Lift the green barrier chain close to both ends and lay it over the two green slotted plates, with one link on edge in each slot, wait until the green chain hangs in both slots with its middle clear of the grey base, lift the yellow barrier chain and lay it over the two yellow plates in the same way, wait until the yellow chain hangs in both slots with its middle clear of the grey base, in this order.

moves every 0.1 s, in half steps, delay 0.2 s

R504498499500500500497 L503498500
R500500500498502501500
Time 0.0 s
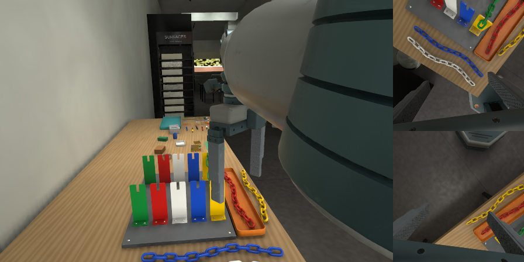C516 R584551459500600500430500429128e668499460 L520558355500600500570500571128e523501270

R494502499496504505493 L501498504501502502491
R484508499493508510500 L500498510504506502500
R474512499489510516490 L499500518504510502491
R462518499484516522500 L499500526505514504500
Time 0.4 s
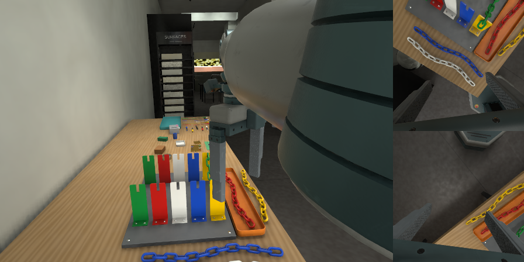C516 R582552459498600498428497430118e668499460 L520558355500600501571500570119e523501270

R452522499479520528489 L497502532508518504491
R446524498477522532500 L496502538509520506500
R442526499475524534490 L496502538509520506491
R442524499476524535500 L496500538509520506500
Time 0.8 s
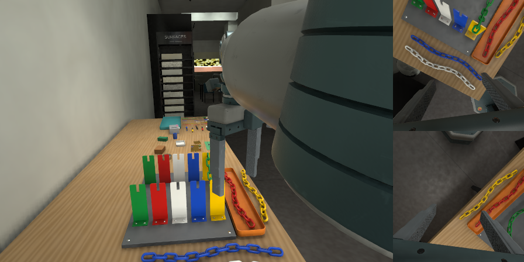C516 R575555459484598489424481438097e670505462 L519559360498600504577498564101e523501272

R440524500475524536489 L496500538511520504491
R440524500475524536500 L494500539511520504500
R440522500475524536490 L494502539511522504492
R441522502475526536500 L496502538509522506500
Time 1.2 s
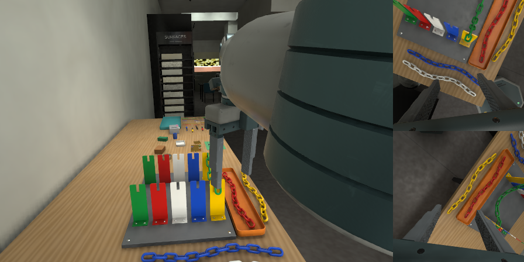C516 R565559459464591480422459453076e673514463 L518559366497599510584497555083e522502275

R442520503475526536490 L495502536509522506491
R444520502474524535500 L495502536511520504500
R444518502474524535489 L495502536511520504491
R444520502474524535500 L496500538511520504500
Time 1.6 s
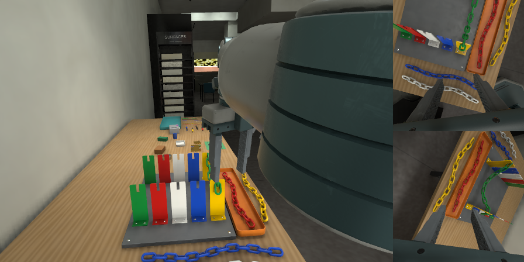C516 R555563459445579474427439471056e676524464 L516560372496599515590497544066e522504277

R444518505476526535491 L496500538509520506491
R444518505476526535500 L496500538509522506500
R445518507475526536493 L496502538509522506495
R444518505475526536500 L495502536511522504500e500506523
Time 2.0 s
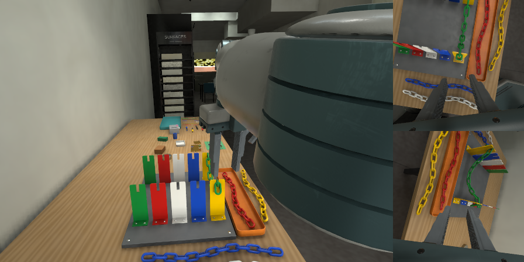C516 R546567460428563473437423489036e678535463 L515560379496598521594497534048e522505280

R444520505475524536500 L496502538511520504500
R442518506475524536500 L496502538511520504500
R440520507475524536500 L496502541511520504500
R440522507475526534500 L494502542509520506500
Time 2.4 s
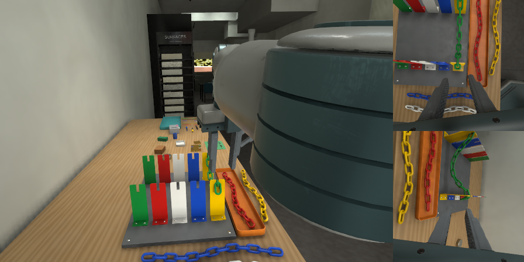C516 R536570461414544476453412508029e678548459 L514561385496596527597498522043e522506282

R439524506477524532500 L495506544509520506500
R441528502479522528500 L496516541508518504500
R442534493484518525500 L497528540507514502500
R446538485489514518500 L499538536507510502500
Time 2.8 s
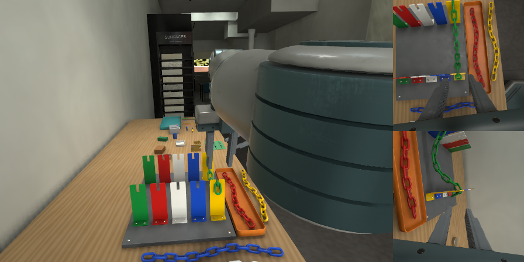C516 R526574462405525482471408525029e673560451 L513562392497595532599499511043e522508286

R453538478493510510500 L500544530504506502500
R464532475495506506500 L501544522
R473524478 L502534516
R485516484 L503524510
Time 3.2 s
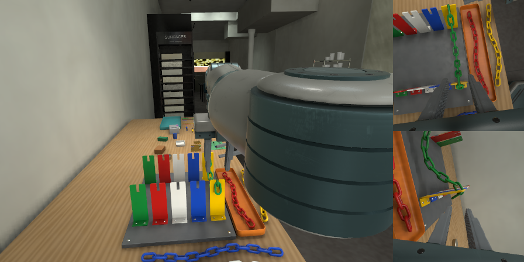C516 R518580459402517487480407532029e666568443 L513569397498594534600500506043e522512289

hold
hold
hold
hold
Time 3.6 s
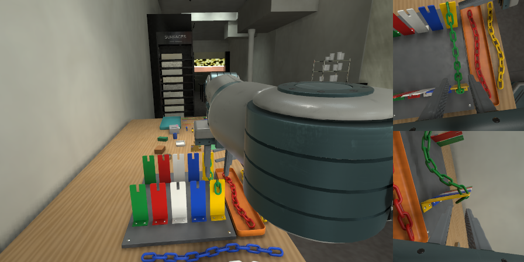C516 R515582458402516487481408533029e663570440 L513572398498594534600500506043e522514290

hold
hold
R504494499 L504496499
R506492498
L504494499
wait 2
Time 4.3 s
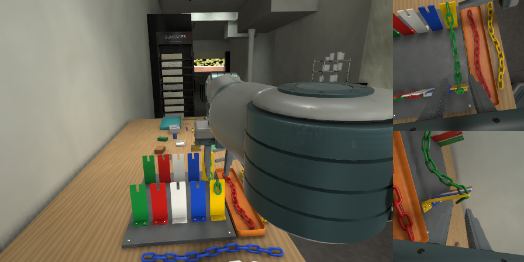C516 R516582458402516488481408533029e664570440 L513572398498594534600500506043e522514290

hold
R500496497 L503500500
R495498496 L503504500
R484498495 L502510503
R474500492 L501514504e501502512
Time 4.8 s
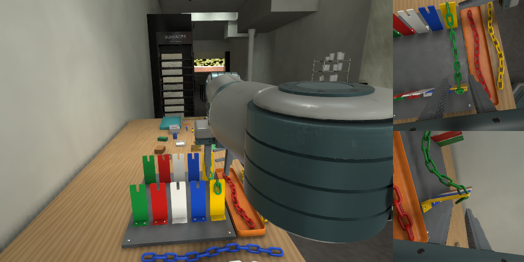C516 R515582457402516487481408533029e663570440 L513572398498594534600500506043e522514290

R467500490 L502518506
R463500488 L500520507
R466498488 L500522507
R472496489 L500522507
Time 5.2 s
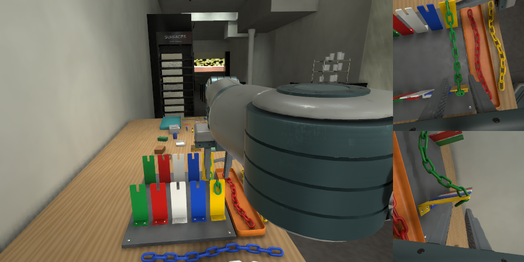C516 R511582456402516487481407533029e659569438 L513575399498594534600500506043e522514291

R481494494 L500520507
R490490497502500499497 L503520508
R497486502 L503518508
R501484504500500500495 L503518508
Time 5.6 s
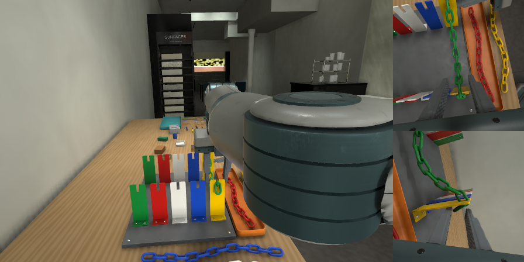C516 R506582455402516487480408533028e652567434 L512579400498594534600500506043e523516292

R501482504 L503516508
R501482502 L502516506
R502480499 L504514505
R501482494500500500497 L502512503
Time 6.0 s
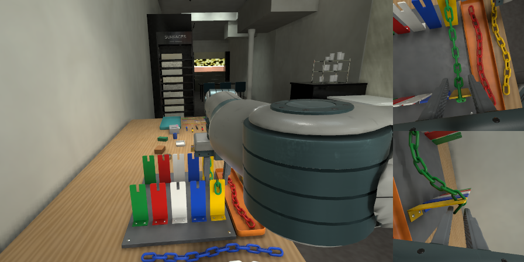C516 R505580456402516487480408533023e652565435 L512582402498594534600500506043e523518294

R501484494 L502508503
R501486494 L502504503
hold
hold
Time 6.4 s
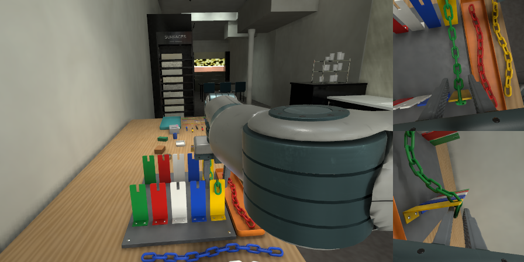C516 R505578455402516487480408533020e652564435 L512584402498594534600500506043e523519294

hold
R504496499501500502493 L504498499501498502493
hold
R504496499500500500495 L503498498500500500493
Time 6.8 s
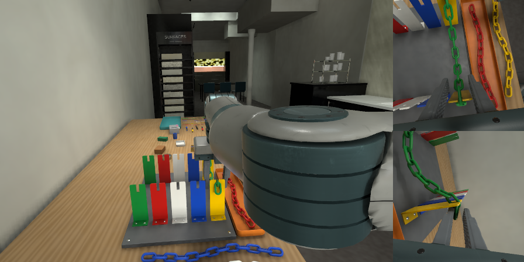C516 R504578455402516487480407532013e651564436 L512584402498594534600500507036e523519294

hold
R504496499500500500497 L503498500500500500493
L503498500
L503498500500500500493
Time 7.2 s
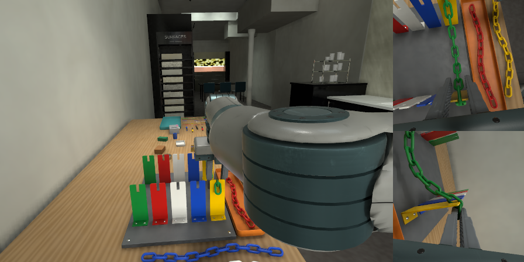C516 R504578455402516487480407532006e651564435 L512584402498594534600500507022e523519294

R506496498500500500504
hold
hold
R504496499 L503496500500500500493
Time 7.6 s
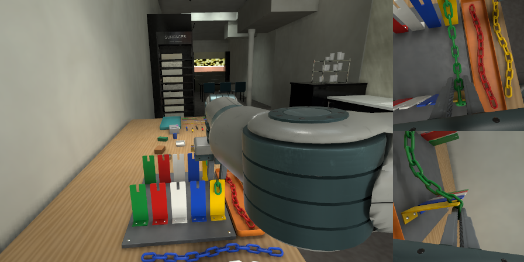C516 R505578455402516487480407532006e652564436 L512585402498594534600500507020e523519294

L503496500500500500504
hold
hold
hold
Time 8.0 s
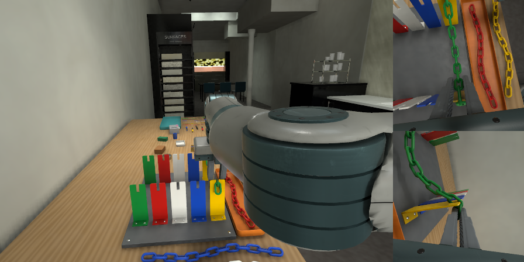C516 R505578455402516487480407532006e652564436 L512584402498594534600500507020e523519294

hold
L504496499504500502500
L503494500507500502500
R504494499 L503492500514500502500
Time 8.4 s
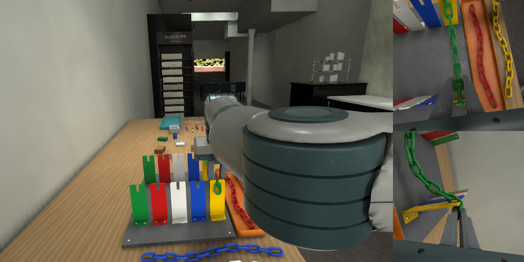C516 R505578455402516487480407532006e651564436 L512584403498594535600500507020e523519294

L503488500521500502500
R503492498498502501500 L503486500530500503500
R503492498497502500500 L503484500537500502500
R504492499 L504480502542500503500
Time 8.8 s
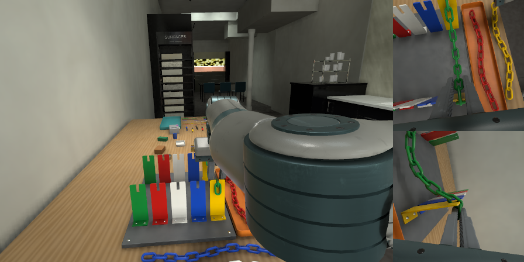C516 R504578455402516487480407532006e651564436 L512583403497591542600500507020e523520290

R504492499497500500500 L503476500547500502500
R506492498497500500500 L503474500550500503500
R506492498496500501500 L503472500551500504500e509534418
R504490499 L503470498551500504500e512538423
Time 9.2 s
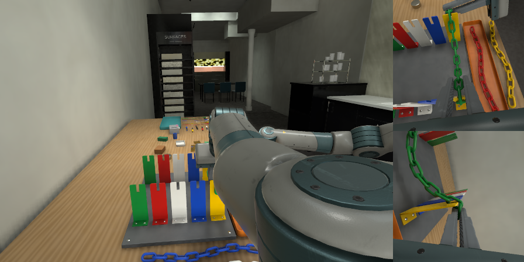C516 R504577455402516487480408534006e652564436 L512580403495577564600500507020e523527275

R504488499496502501500 L504468495551500504500e514538429
R504484499493502500500 L504464492551502504500e517540432
R506478498491502502500 L506458488548502504500e517536437
R506472498488502501500 L506448485545502503500e515524444
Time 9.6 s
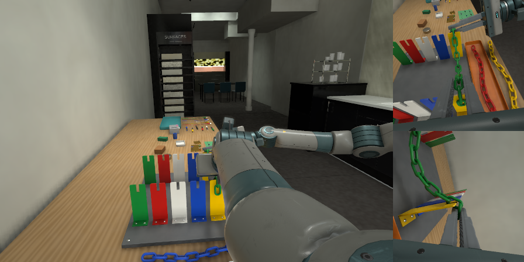C516 R504576455402516488481409537006e652563436 L512576403494556582600500507020e525532262

R505464496483504500500 L506434485540500503500
R505458496478506501500 L506420488532498503500
R501454494473506500500 L504404495525496504500
R500458493468506501500 L500390503520492503500
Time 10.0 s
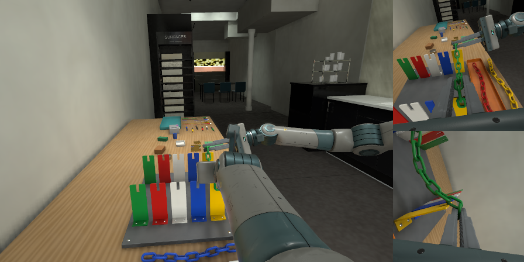C516 R505571455402514488482412545006e653562439 L512567400493537593600501507020e527535253

R498460491467506502500 L498376514514488502500
R495470486467506502500 L492368526514484502500
R491474484467506502500 L486362535512482503500
R484482479467506502500 L480362543514480505500
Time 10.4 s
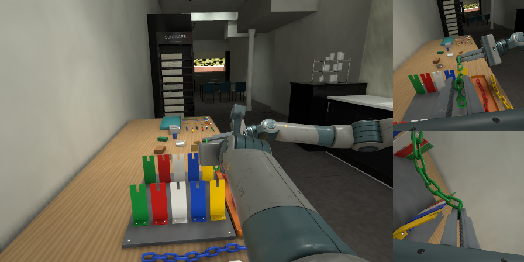C516 R504565454401512489484421560006e653559440 L511549402488528595599501513020e527535253

R479488476464508502500 L473362550514478505500e485494574
R473492470464508502500 L465368556514478502500
R466494465461510502500 L458374564514480502500
R460498460458510501500 L452386569512482503500
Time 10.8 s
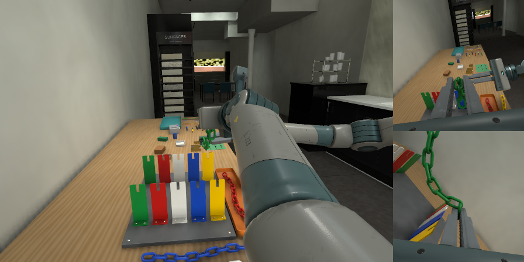C516 R500563450401509491488434574006e651559438 L507527410477521595597501523020e525534263

R455498457458510501500 L447396573511482504500
R455498454457510503500 L445410574510484503500
R456500455458508501500 L449422571510484503500
R463498460463508500500 L454440565508486501500
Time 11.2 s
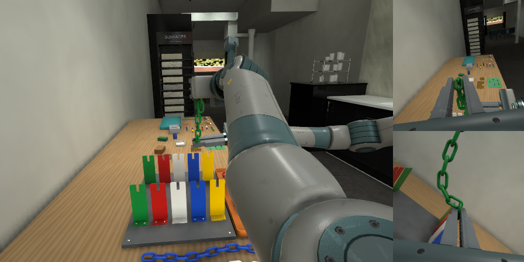C516 R492564444400506494492453588006e644558433 L498511421468515594595501532020e523531279

R469496466468506501540 L461454554507488502500
R478496474476506501540 L473466543507490502500
R488496481483504500540 L483476530
R496494488490502500515 L492486519
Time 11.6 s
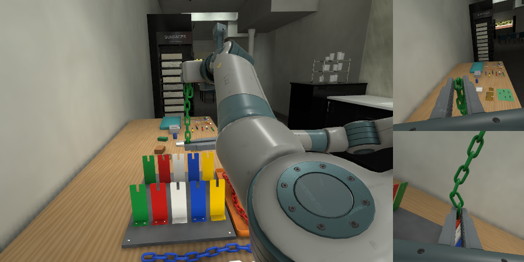C516 R486564439400505497496470595041e638557427 L491503430462511592592500539020e524530291

hold
R508494497
R513494498 L504496502
R524492499501502502500
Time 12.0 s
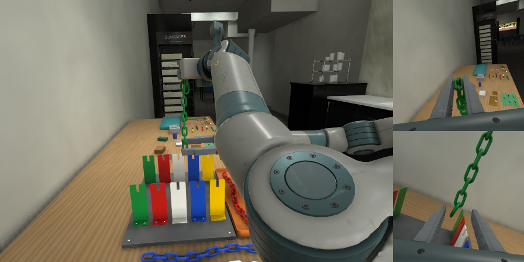C516 R485564437400505497496475597056e637556426 L489501433460510591592500540020e524529294

R536492501 L501496502e499492506
R549492505500500500500 L494498505e499490506
R558492514 L482496509
R562492526495498494500 L468496514
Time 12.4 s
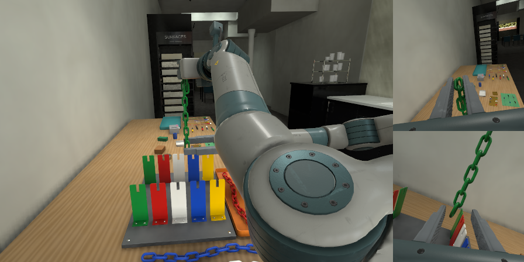C516 R488564438400504498497474597056e641553433 L489501433460510591592500540020e524529294

R560492537490498490500 L456496521
R553488550482500483500 L439498529
R545488559478500477500 L425498534
R535484566474500472500 L414498539
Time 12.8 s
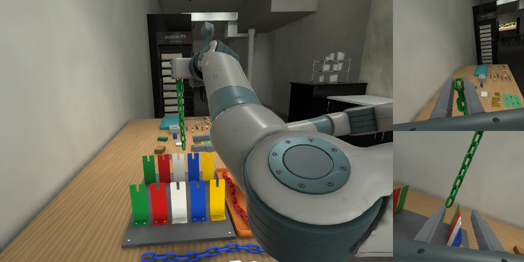C516 R497563444400509498496479598056e649542445 L482501436460510591592500540020e524526297

R529484571472500469500 L406496541
R523484568473500470500 L406496541
R520484560475500474500 L410496537
R517488545480500480500 L424504532
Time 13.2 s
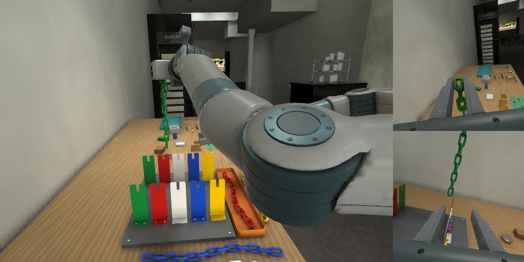C516 R501561454403523495494494600056e651528450 L467502443461510592592500539020e525519306

R513490530486500485500 L435514527
R509492516491500492500 L450530520
L465542514
L482544506
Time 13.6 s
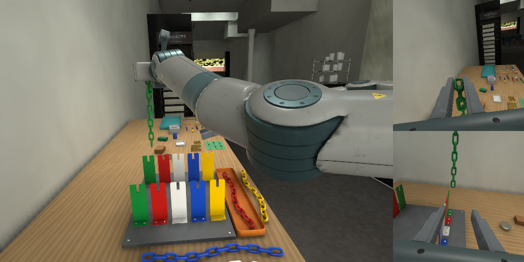C516 R503560461405531492494504600056e650523450 L455503448461510591592500539020e529516317

L493538498
L503524490
L507512482
L509502478
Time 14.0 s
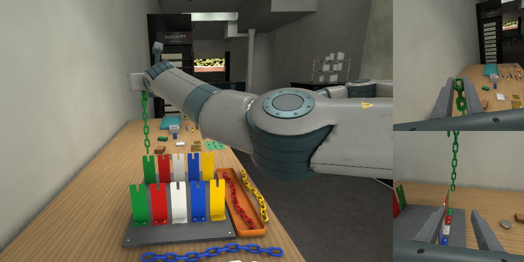C516 R503560461406532492494505600056e650523450 L452510449460510591592500540020e530520320

L509498478
L509498478
L510496480
L510498480
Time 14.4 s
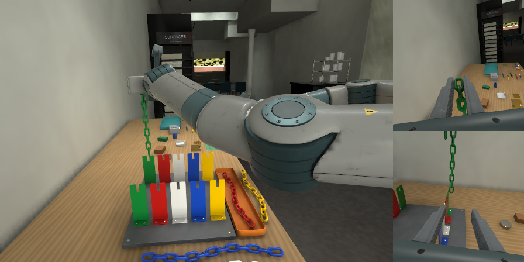C516 R503560461406532492494505600056e650523450 L452511446460509591592500540020e529521316

L510496480e494498485
L508496484
hold
hold
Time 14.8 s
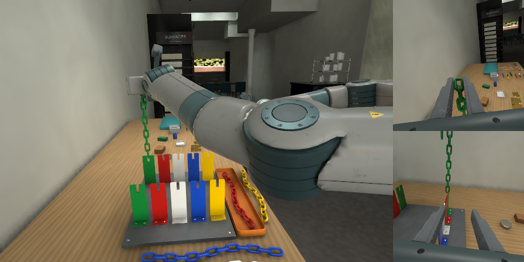C516 R503560461406532492494505600056e650523450 L452511444460509591592500540020e528520312

hold
R504496499
hold
hold
